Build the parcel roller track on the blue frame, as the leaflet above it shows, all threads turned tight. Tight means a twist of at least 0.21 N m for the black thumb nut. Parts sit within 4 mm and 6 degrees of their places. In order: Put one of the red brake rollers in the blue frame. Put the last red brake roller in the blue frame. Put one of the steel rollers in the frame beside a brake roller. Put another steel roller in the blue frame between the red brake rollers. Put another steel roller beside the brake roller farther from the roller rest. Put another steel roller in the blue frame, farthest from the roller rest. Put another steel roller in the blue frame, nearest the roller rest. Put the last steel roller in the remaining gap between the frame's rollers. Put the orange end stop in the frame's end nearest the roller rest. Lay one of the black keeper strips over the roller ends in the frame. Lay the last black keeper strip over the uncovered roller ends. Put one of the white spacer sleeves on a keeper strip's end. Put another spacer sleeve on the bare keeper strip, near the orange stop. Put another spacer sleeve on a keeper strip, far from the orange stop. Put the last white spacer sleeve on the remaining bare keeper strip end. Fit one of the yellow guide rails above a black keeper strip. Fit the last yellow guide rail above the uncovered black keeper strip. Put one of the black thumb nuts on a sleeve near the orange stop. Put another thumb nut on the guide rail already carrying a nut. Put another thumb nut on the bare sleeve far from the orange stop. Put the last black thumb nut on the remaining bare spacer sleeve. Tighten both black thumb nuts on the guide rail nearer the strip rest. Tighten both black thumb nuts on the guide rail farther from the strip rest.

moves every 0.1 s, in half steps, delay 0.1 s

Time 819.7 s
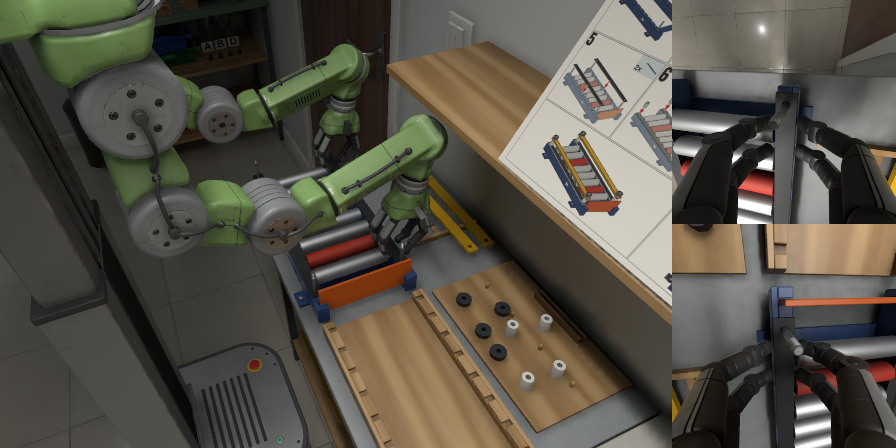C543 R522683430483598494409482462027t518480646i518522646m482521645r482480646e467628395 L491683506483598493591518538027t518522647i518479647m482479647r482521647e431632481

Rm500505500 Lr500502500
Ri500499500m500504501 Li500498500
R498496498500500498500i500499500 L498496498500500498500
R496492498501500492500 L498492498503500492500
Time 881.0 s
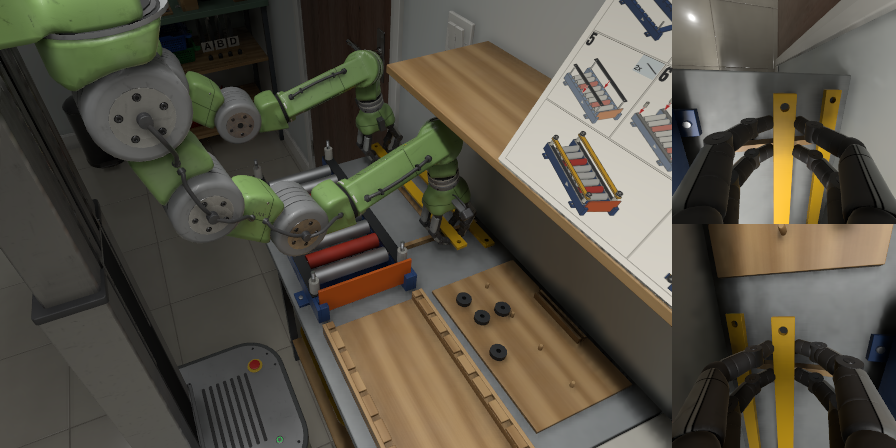C543 R549684441521597509410523463019t518483646i518518646m482517646r482483646e469636396 L518684517521597509590477537019t518517646i518482646m482482647r482517646e434636482

R416456466501500494500 L419456467503500494500
R431446472502500496500 L433446472501500494500
R450432481502500496500 L450430481501500494500
R454432482502500498500 L454432482
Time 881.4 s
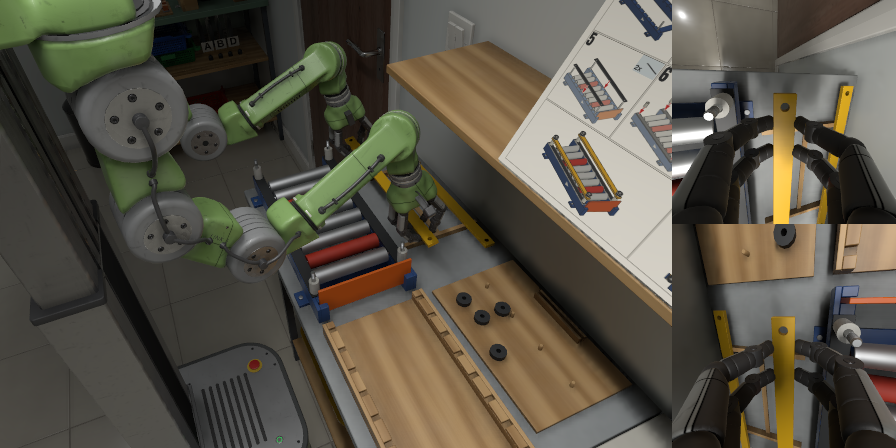C543 R534672435527596511411529463019t518483646i518518646m482517646r482483646e456639389 L503672511527596511589470536019t518517646i518482646m482482647r482517646e419639477

R444448477e470500485 L444450477500500502500
R429470470497500506500e464502479 L429470470497500506500e460500484
R416488466495500511500e455500474 L416486466495500511500e452504480
R410500464495500511500 L410500464495500511500
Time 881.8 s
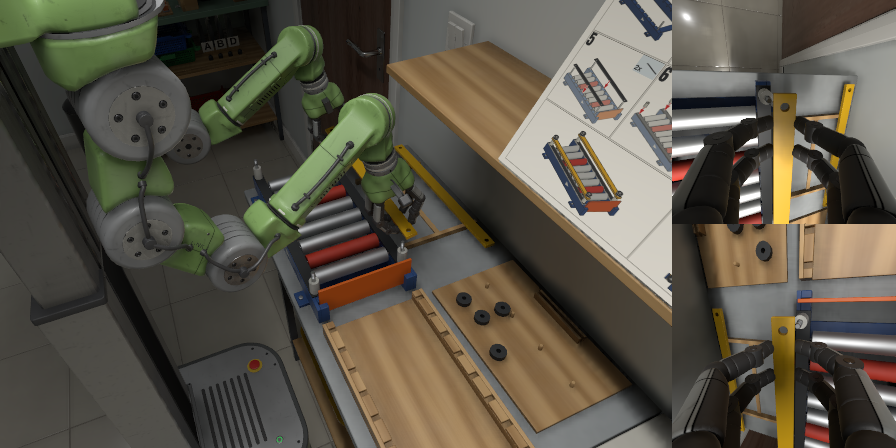C543 R519664429524597510411526463019t518483646i518518646m482517646r482483646e447639384 L489664505524596510589474536019t518517646i518482646m482482647r482517646e410639473

R410506464495500511500 L410506464495500511500
R412508466495500511500 L412508464495500511500
R414510466495500511500 L414510466497500510500
R414512466495500511500 L414510466497500510500
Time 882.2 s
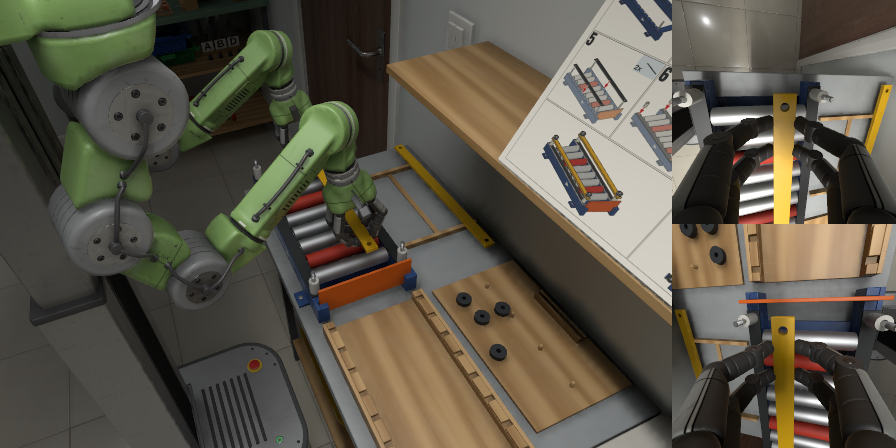C543 R500666422518598507409519463019t518483646i518518646m482517646r482483646e434638375 L469666497518598507591480537019t518517646i518482646m482482647r482517646e394638466

R414512464497500510500 L414510466495500511500
R425508469497500510500 L425508469495500511500
R446506477497500508500 L444508477
R469504487 L469506487498500504500
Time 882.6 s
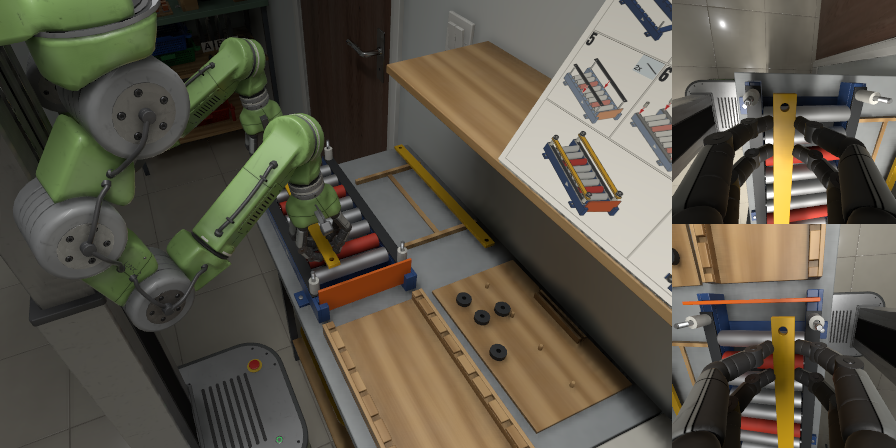C543 R484667415512599505408513463019t518483646i518518646m482517646r482483646e424637366 L453667490512599505592487537019t518517646i518482646m482482647r482517646e381636461

R486504495e489492489 L487504495
Re495492494
L500500500
hold
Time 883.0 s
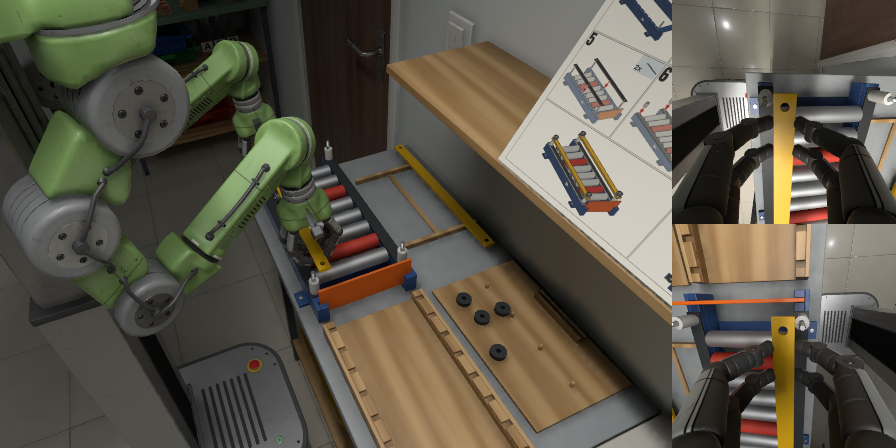C543 R482668414511599504408512462019t518483646i518518646m482517646r482483646e423635364 L452668490511599505592488537019t518517646i518482646m482482647r482517646e379635460

hold
hold
hold
R500500500 L500500500
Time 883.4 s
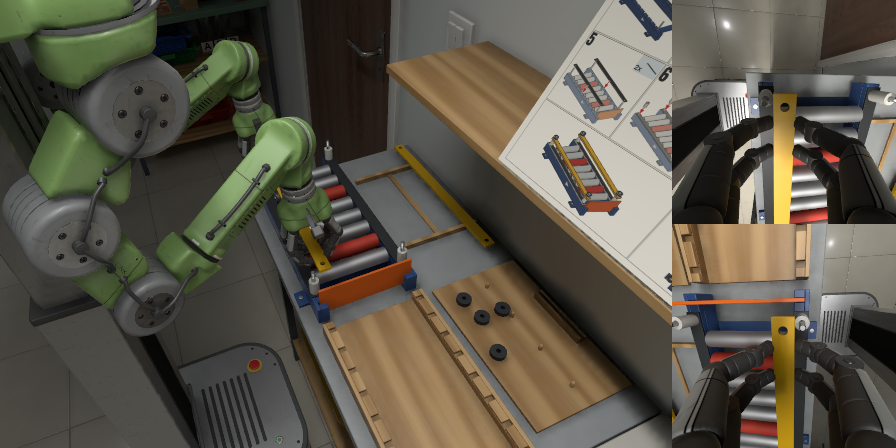C543 R482668414511599504408512462019t518483646i518518646m482517646r482483646e423635364 L452668490511599505592488537019t518517646i518482646m482482647r482517646e379635460

L500502500
hold
R500500500 L500500500
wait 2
R494500499 L494498499
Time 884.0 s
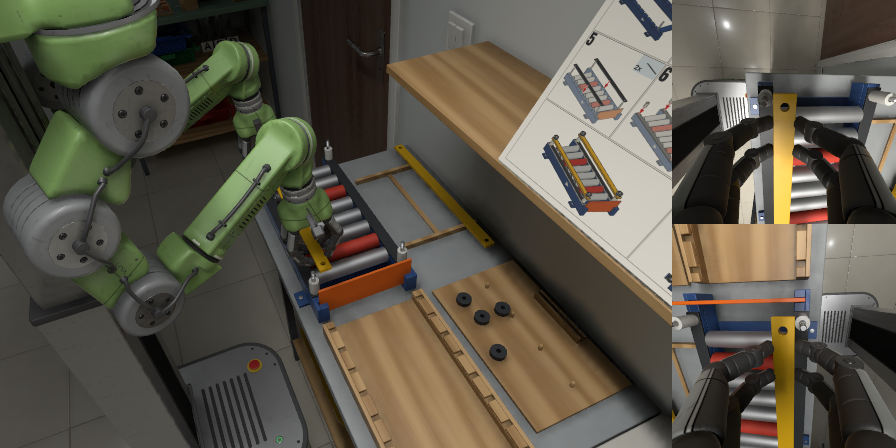C543 R482668414511599504408512462019t518483646i518518646m482517646r482483646e423635364 L452668490511599504592488537019t518517646i518482646m482482647r482517646e379635460

R489500495 L489498495
R483500494 L483500494
R477500492500500502500 L477500492500500502500
R481502492 L481500492
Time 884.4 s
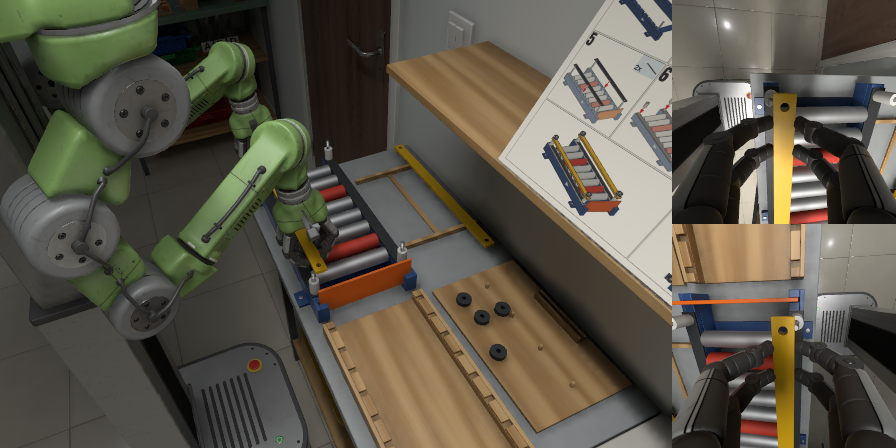C543 R479668413510599504408511462019t518483646i518518646m482517646r482483646e421635362 L449668489511599505592488537019t518517646i518482646m482482647r482517646e376634459

R487504495 L487502495
R494508499 L494508499
R498510500 L498512500
R500510500 L502510500
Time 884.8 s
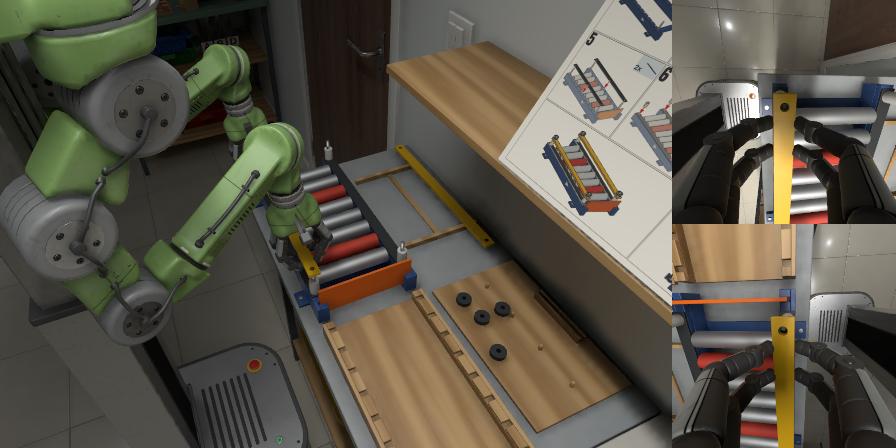C543 R477670413510599504408511462019t518483646i518518646m482517646r482483646e419635360 L447670488510599505592489537019t518517646i518482646m482482647r482517646e374634458

R500508500 L500506500
R500504500 L500504500
hold
hold
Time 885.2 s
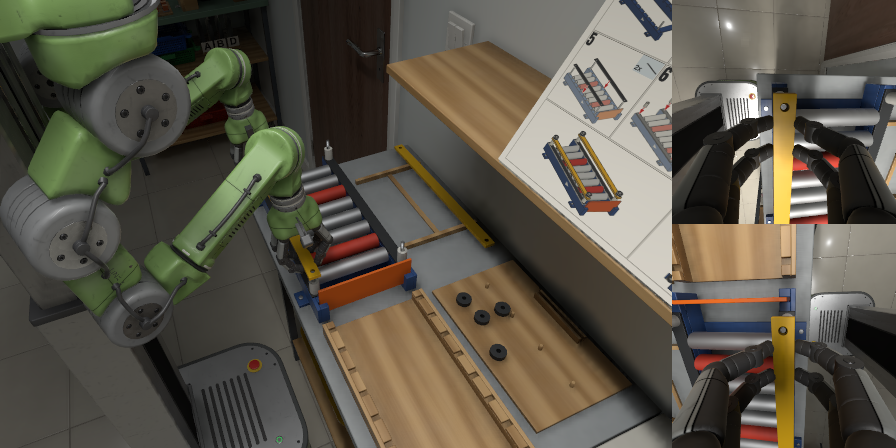C543 R477671413510599504408511462019t518483646i518518646m482517646r482483646e419636360 L447671488510599505592489537019t518517646i518482646m482482647r482517646e374635458

hold
R500504500 L500504500
R500508500 L500508500
R500514500 L500514500
R500520500 L500518500e496510498
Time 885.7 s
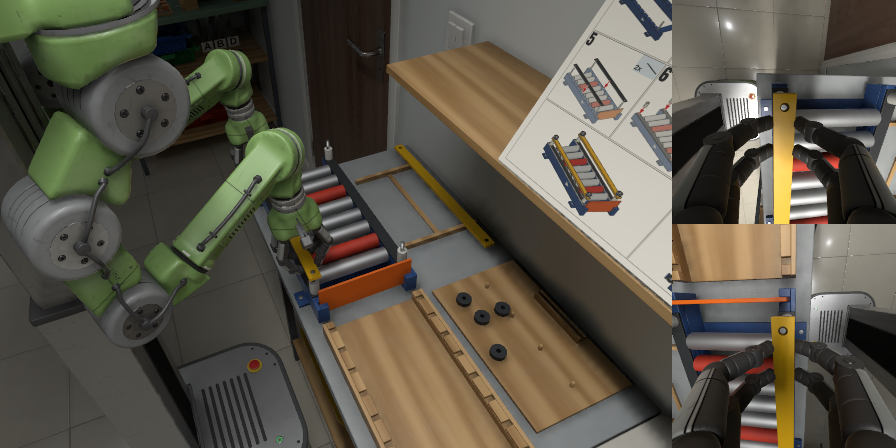C543 R477672413510599504408511462019t518483646i518518646m482517646r482483646e419637360 L447672488510599504592489537019t518517646i518482646m482482647r482517646e373635458

R500518500e498508498 L500516500e496512498
R500510500e496496496 L498512498
Re498494496
L500510500
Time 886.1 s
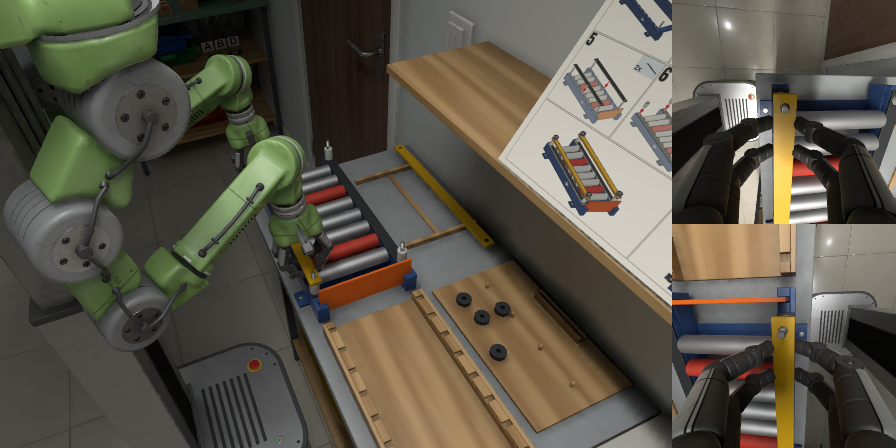C543 R477676413510599505408511462019t518483646i518518646m482517646r482483646e418637359 L447674488511599505592488537019t518517646i518483646m482483646r482517646e373636457

R500500500
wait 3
Rt500506498i500490497m500490497r500510497 Lt500493498i500510497m500511496r500491497
Rt500501500i500499500m500499500r500501500 Lt500501500i500501500m500501500r500499500
Rt500499500i500501500m500501500r500499500 Li500499500m500499500r500501500
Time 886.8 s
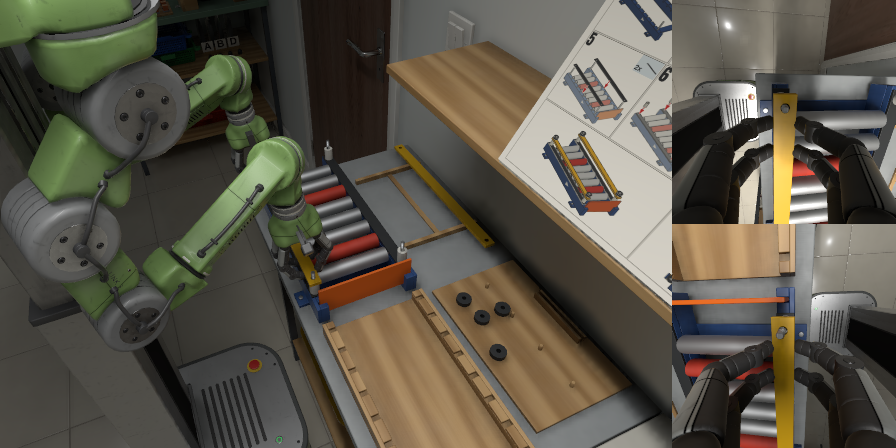C543 R477676413510599505408511463020t518482646i518518647m482518646r482482646e418637359 L447674488511599505592488537020t518518646i518482646m482482646r482518646e373636458

Rt500499500i500501500m500501500r500499500 Lt500501500i500498500m500498500r500501500
Rt500498500i500502500m500502500r500498500 Lt500501500i500498500m500498500r500501500
Rt500498500i500502500m500502500r500498500 Lt500502500i500497500m500497500r500502500
Rt500497500i500503500m500503500r500497500 Lt500503500m500497500r500503500
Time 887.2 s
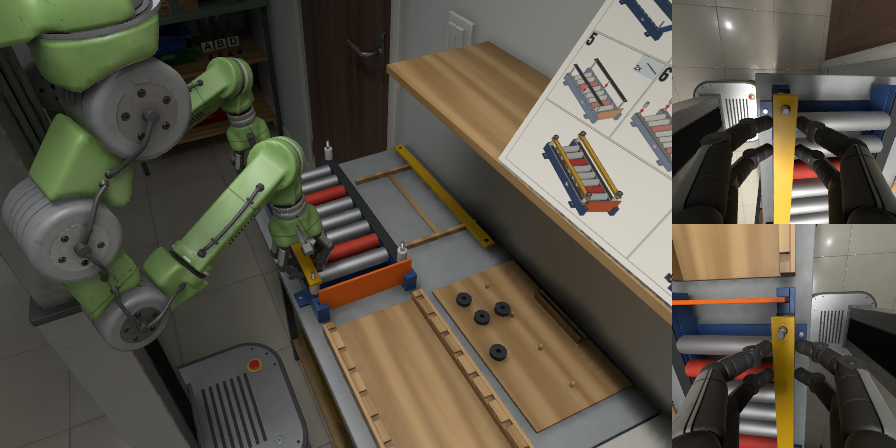C543 R477676413510599504408511462025t518479647i518521647m482520647r482479646e418637359 L447676488510599505592489537025t518520646i518480646m482480647r482520646e373637457

Rr500498500 Li500498500m500497500r500503500
Rm500502500 Lt500502500i500498500
Rt500499500i500501500r500499500
R500494502m500501500 L500494500r500501500
R500482502 L500482500
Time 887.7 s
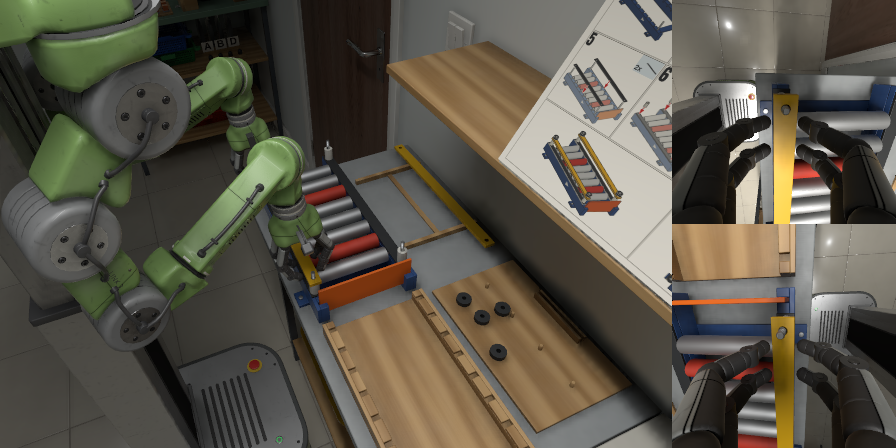C543 R477676413510599504408511462030t518477647i518523647m482523647r482477647e418637359 L447675488510599505592489537030t518523646i518477646m482477647r482523646e373636457

R504472502 L504472500
R510464503498500500500 L512466501
R529474513 L531474509
R557494527500500498500 L560494521500498498500
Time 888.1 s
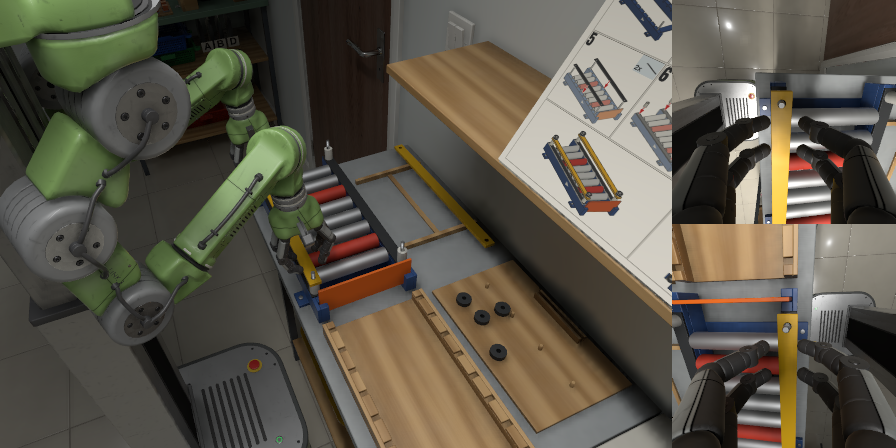C543 R479669413510599504408511462030t518477647i518523647m482523647r482477647e422635363 L449669488510599505592489537030t518523646i518477646m482477647r482523646e378635460

R582512537502500496500 L585512530
R592518544502500496500 L598518535502500496500
R596520543502500496500 L600518537
R596520543503500494500 L598520535501500494500
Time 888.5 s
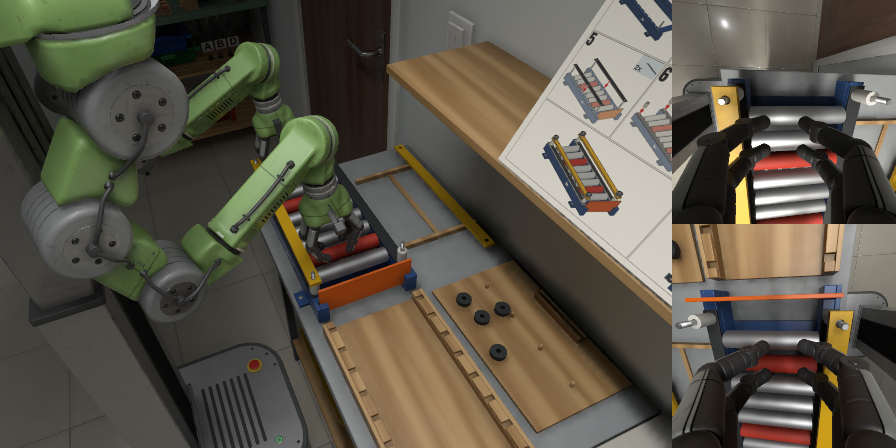C543 R497672422512599504408512462030t518477647i518523647m482523647r482477647e436638376 L467672495512599505592487537030t518523646i518477646m482477647r482523646e396639467

R594518541503500494500 L596520535503500494500
R592518540503502494500 L596518535503500494500
R594520539503502492500 L596518535503500492500
R596520539 L596518537
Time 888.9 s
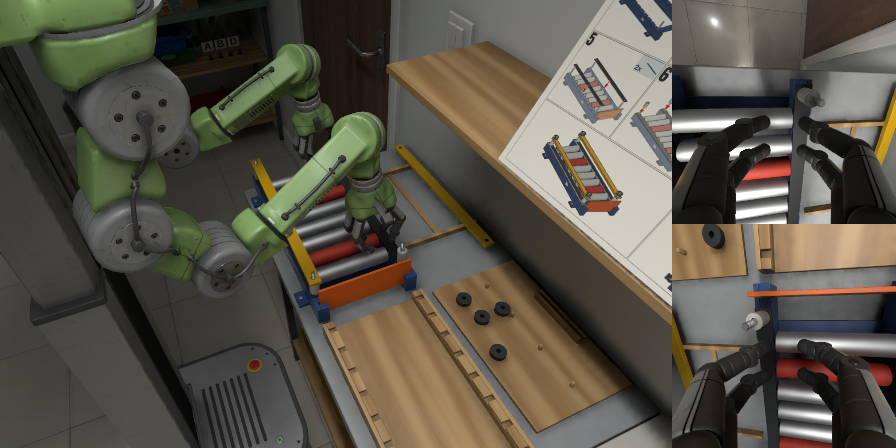C543 R518676431515599506408516463030t518477647i518523647m482523647r482477647e451639387 L489676503515599506591484537030t518523646i518477646m482477647r482523646e414640474

R596518537503500494500 L594518539503500494500
R598518535503500494500 L594518541503500492500
R598520535503500494500 L594520541503500492500
R598518535503498492500 L594520543503500494500
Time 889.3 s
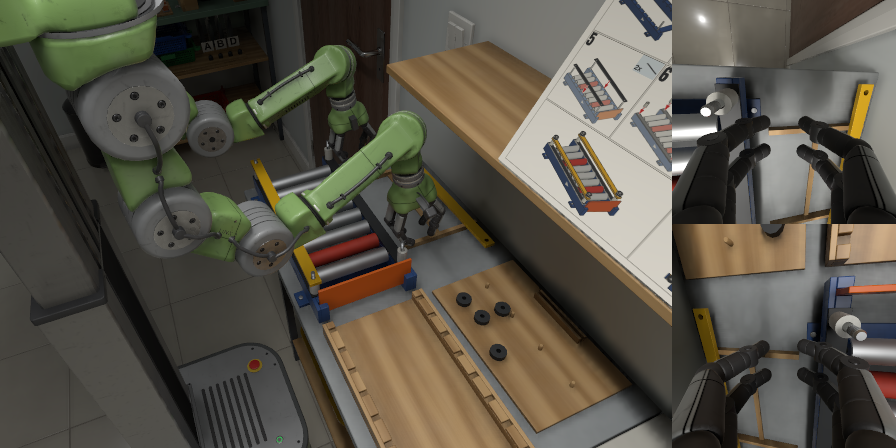C543 R540681439518598507409519463030t518477647i518523647m482523647r482477647e467636396 L511681512518598507591480537030t518523646i518477646m482477647r482523646e431636481

R597518533503498492500 L592518544503500494500
R597518533503500494500 L593518546503500492500
R583516528503500494500 L580516539
R562512520 L557510529503500494500
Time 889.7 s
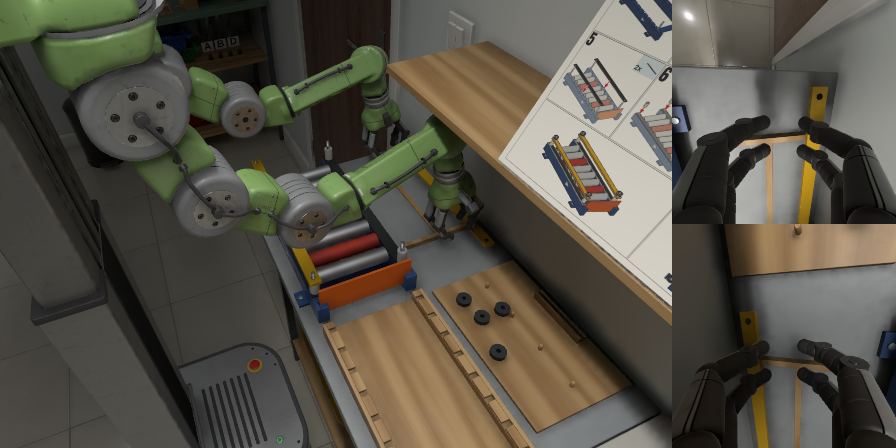C543 R562685447521597508410523463030t518477647i518523647m482523647r482477647e483627404 L531685522521597508590477537030t518523646i518477646m482477647r482523646e448628488

R535506511 L532504517
R512500503 L511500507
R498498500502500496500 L500498500
hold
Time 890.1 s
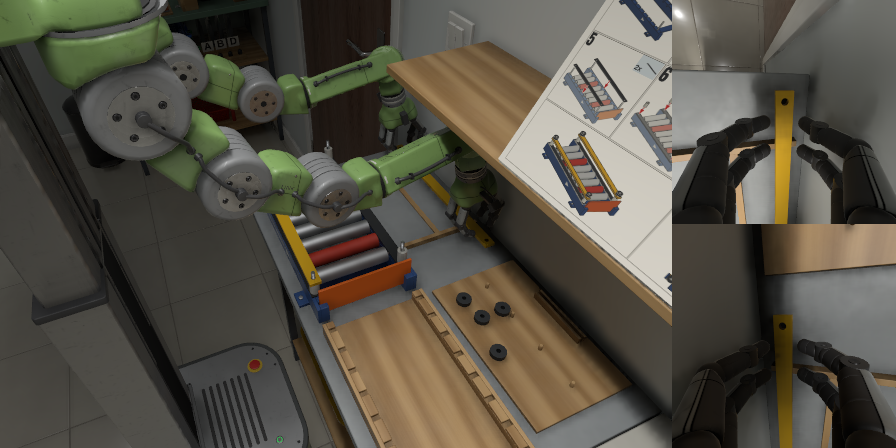C543 R569687449523597509410524463030t518477647i518523647m482523647r482477647e487625405 L538686525523597509590475537030t518523646i518477646m482477647r482523646e451625490

hold
hold
hold
R500502498 L500502498
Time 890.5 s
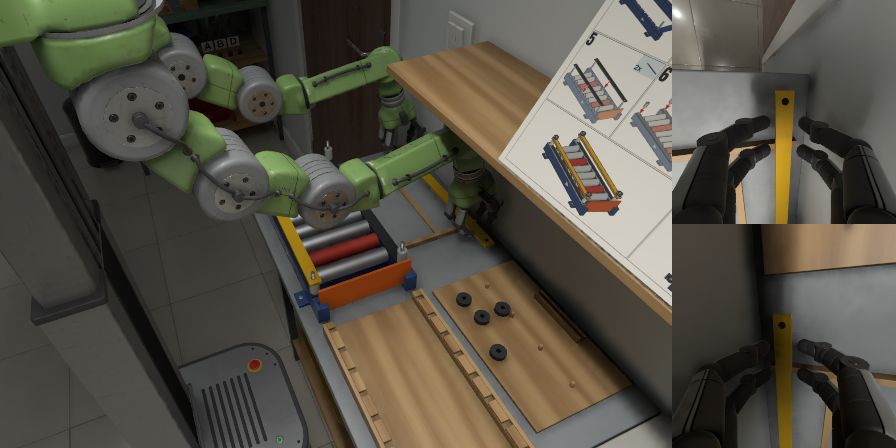C543 R569687449524597509411526463030t518477647i518523647m482523647r482477647e486625405 L538686525524597510590475537030t518523646i518477646m482477647r482523646e451625490

R500506498 L498506498
R500512498500500502500 L498512498
R500518500 L502518500
R504520502 L504520500
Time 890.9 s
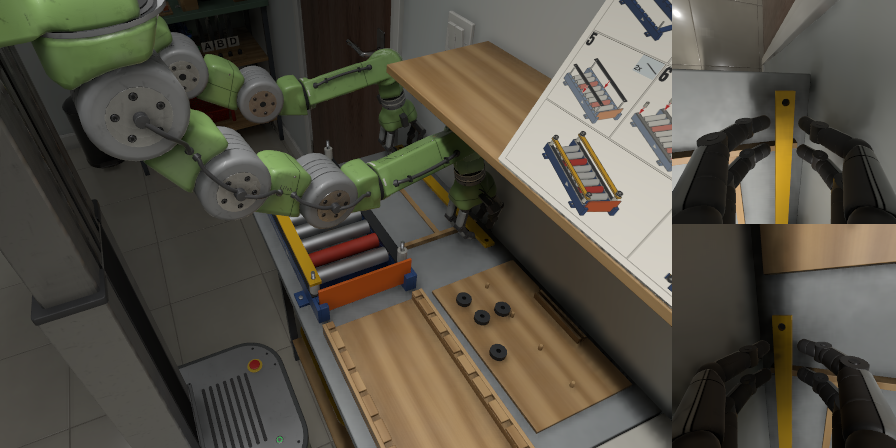C543 R569689449523597509410525463030t518477647i518523647m482523647r482477647e487624405 L538688525524597510589475537030t518523646i518477646m482477647r482523646e452625490

R502522502 L504520502
R502514502 L500514500
R500508500 L500506500500500500500
L498502498
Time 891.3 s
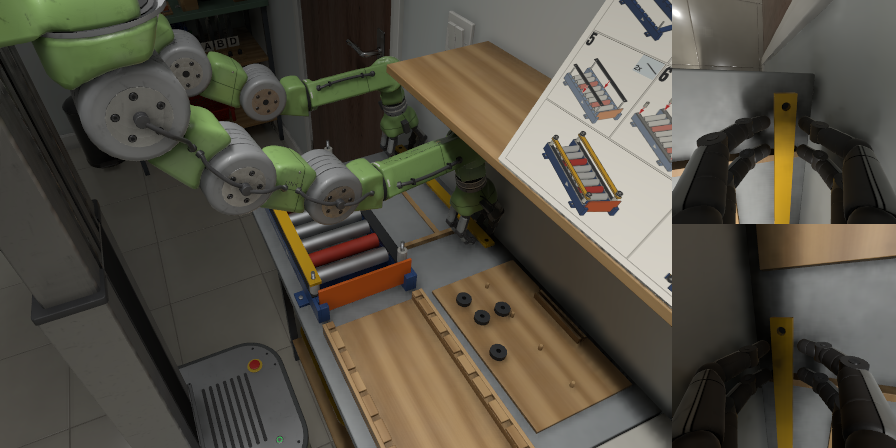C543 R570693450523597509410524463030t518477647i518523647m482523647r482477647e489623406 L539693526523597510590475537030t518523646i518477646m482477647r482523646e453624490

hold
hold
hold
hold
